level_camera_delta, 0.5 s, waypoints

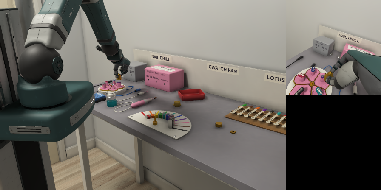R -138 376 1372, -29 88 36, 73 -4 68, 5, tips 15 33 124, 15 61 125, 7 44 63. Base. Camera 1273, -2 34 94, 100 5 0

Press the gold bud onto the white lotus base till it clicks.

R458518524500492500495t501512496i501488496m500500500 B500500500
